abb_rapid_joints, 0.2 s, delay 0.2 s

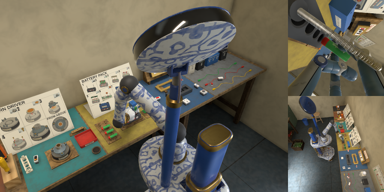R joints -30 43 -3 126 -90 64 170, 498 -29 99, 50 -77 -40, 20 -34 92, 23, tips 0 28 103, 14 5 151, -14 5 151. Torso joints 532. Base. Camera -481 571 1138, 64 -45 -62, -57 -82 0
MoveAbsJ [-30.1,43.3,-2.7,126.0,-89.8,64.4,169.6], vmax, fine, tool0;
g_MoveTo 23.0;
Set_thumb [0.0,28.5,102.7];
Set_index [14.4,4.7,150.6];
Set_middle [-14.1,4.7,150.7];
Set_torso [531.8];
Set_base [0.0,0.0,0.0];

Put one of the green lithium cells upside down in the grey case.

MoveAbsJ [-25.9,40.4,-1.2,126.9,-90.2,56.2,166.1], vmax, fine, tool0;
g_MoveTo 8.1;
Set_thumb [0.0,28.6,102.3];
Set_index [-0.4,2.7,145.7];
Set_middle [0.4,2.7,145.6];
Set_base [0.0,0.1,0.0];
